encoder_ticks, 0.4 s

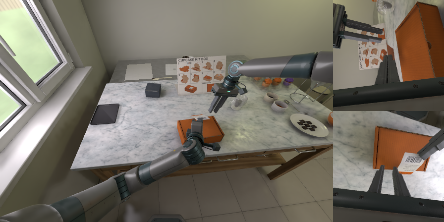R joints 106 40 -125 86 117 -62 25, 666 -269 1061, -4 20 -98, -16 97 21, 24. L joints 27 -2 -64 110 -28 -74 149, 593 -181 1054, 89 -32 -33, -37 -6 -93, 0. Torso joints 850. Base. Camera 138 -2 1578, 71 1 -70, 1 -100 0
3252,2500,626,3023,3378,1347,2327,24,2356,2027,1317,3304,1734,1202,3741,0,850,0,0,2048

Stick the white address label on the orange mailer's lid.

3251,2498,626,3022,3378,1347,2327,24,2337,1989,1292,3294,1688,1174,3750,0,850,0,0,2048
